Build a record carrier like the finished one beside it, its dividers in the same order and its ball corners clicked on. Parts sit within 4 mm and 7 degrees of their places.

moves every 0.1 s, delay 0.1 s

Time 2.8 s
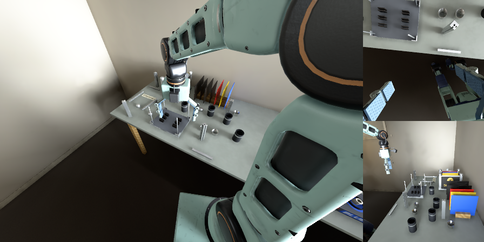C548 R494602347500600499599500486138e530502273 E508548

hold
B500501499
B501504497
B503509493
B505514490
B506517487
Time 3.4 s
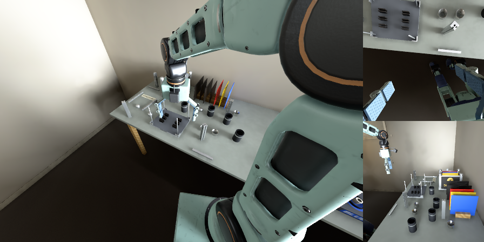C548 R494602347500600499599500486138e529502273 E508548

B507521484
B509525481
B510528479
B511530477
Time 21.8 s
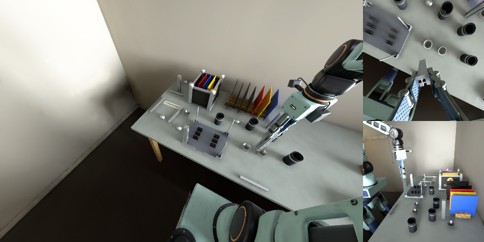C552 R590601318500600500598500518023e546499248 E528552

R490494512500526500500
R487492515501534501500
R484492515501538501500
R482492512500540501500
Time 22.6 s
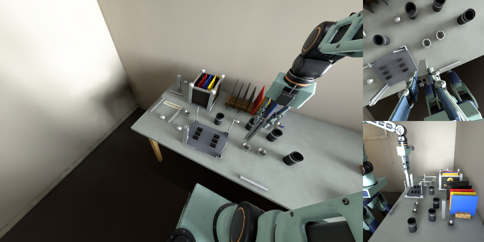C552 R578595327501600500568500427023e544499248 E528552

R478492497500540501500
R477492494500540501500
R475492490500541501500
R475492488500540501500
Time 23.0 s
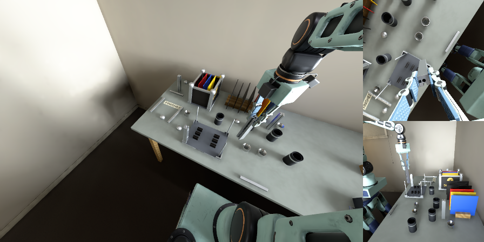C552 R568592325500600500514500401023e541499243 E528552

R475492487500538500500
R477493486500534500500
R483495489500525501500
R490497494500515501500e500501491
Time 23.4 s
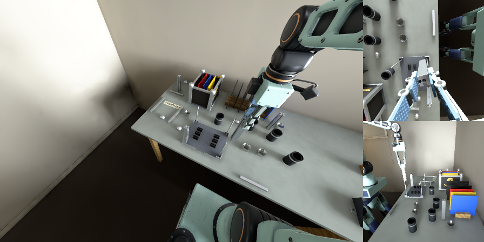C552 R557589319500600500459500409023e537499235 E528552

R496498498500507501500
R499499499500502500500
hold
hold
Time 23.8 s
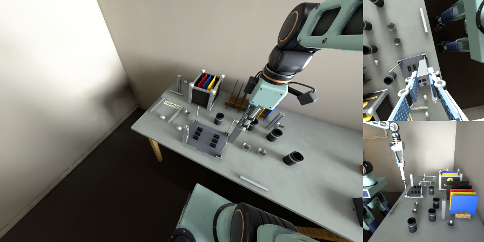C552 R556588318500600500453500412023e537499234 E528552

R496501503498500500500
R493504505497501500500
R493508505
R496510503499500501500
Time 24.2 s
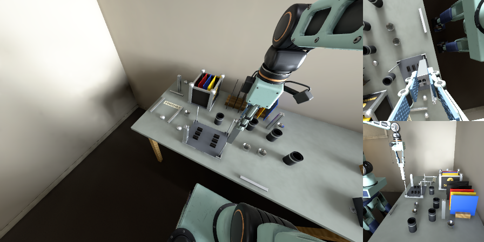C552 R553590319500600497452498412023e538499237 E528552

R498509501
R499508501
R499509500
R500511499
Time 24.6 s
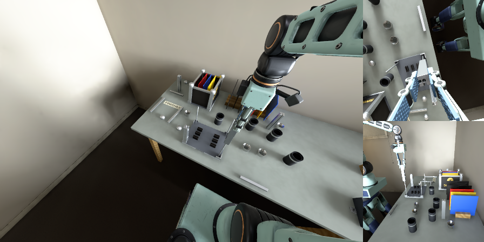C552 R553594320499600497452497412023e539499239 E528552

R500518500
R500526500
R500536500
R500543499
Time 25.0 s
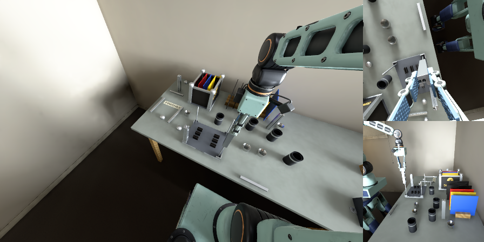C552 R553603320499600497452497412023e540499243 E528552

R500545500
R500544500
R500538500
R500530500
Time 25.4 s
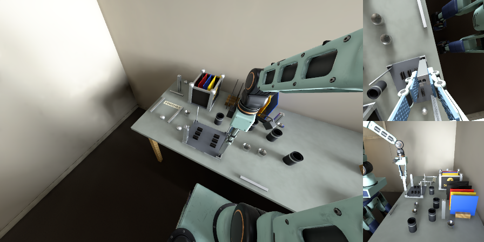C552 R553623320499600496452496412024e544500254 E528552

R500523499
R500517500
R500513500
R500511500
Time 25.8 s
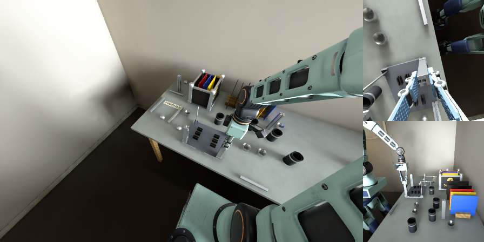C552 R553633320499600497452497412023e546501260 E528552

hold
R500501500
hold
hold
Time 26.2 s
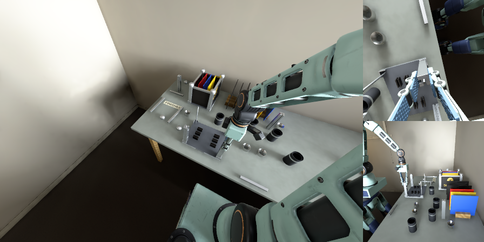C552 R553635320499600497452497412023e547501261 E528552

R500500500500500500516
hold
hold
hold
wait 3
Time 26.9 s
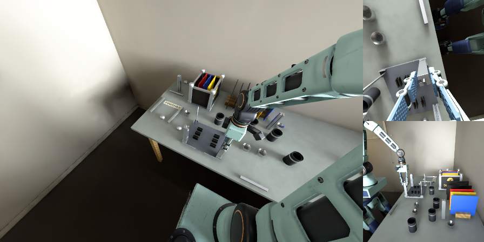C552 R553635320499600497452497412039e547501261 E528552

hold
R500496500
R500489500
R500477500
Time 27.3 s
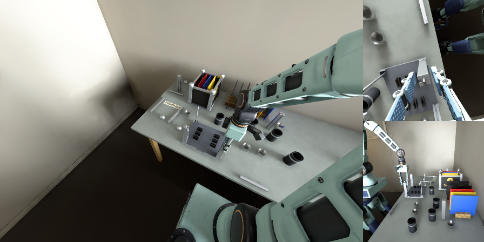C552 R553634319499600497452497412040e546501259 E528552

R500463500
R500460499
R500468500
R500483500
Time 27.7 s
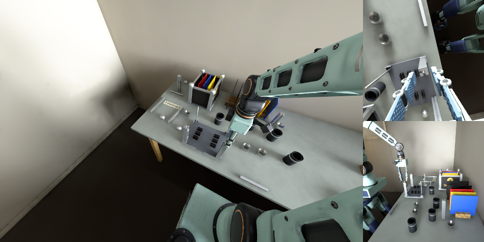C552 R553619320500600497452498412040e542499249 E528552

R500498500
R500505500
hold
hold
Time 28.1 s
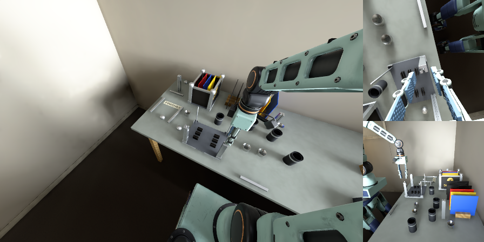C552 R553618319499600497452497412040e542499249 E528552

hold
hold
B501503500
B502507500
B504512500
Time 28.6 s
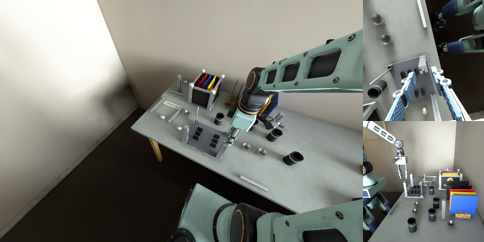C552 R553618320499600497452497412040e542499249 E528552

B505515500
B506519499
B507522499
B509525500
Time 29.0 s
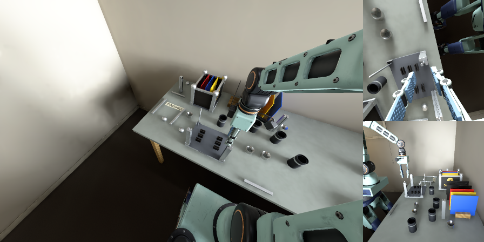C552 R553618320499600497452497412040e541499250 E528552

B510528500
B510531499
B510532499
B511534500
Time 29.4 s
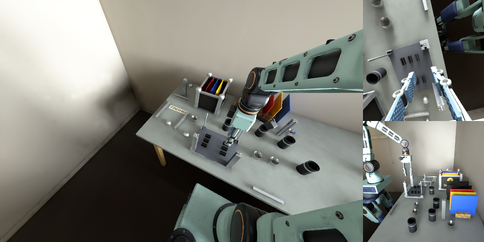C552 R553618319499600497452497412040e541499250 E528552

B512535500
B512537499
B513538499
B513539499
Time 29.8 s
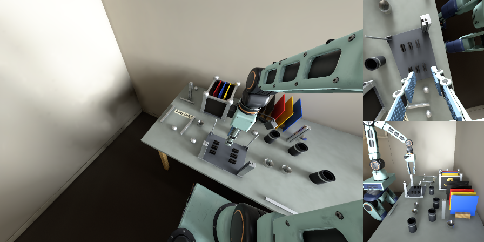C552 R553618320499600497452497412040e542499249 E528552

B513538499
B512538499
B512536500
B512535500
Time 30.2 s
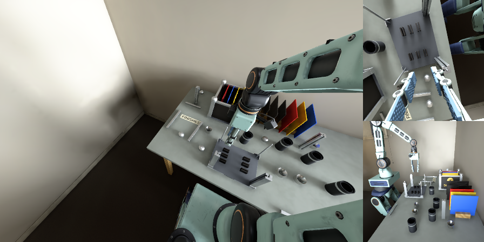C552 R553618319499600497452497412040e541499250 E528552

B511534499
B511533499
B510531499
B509528500
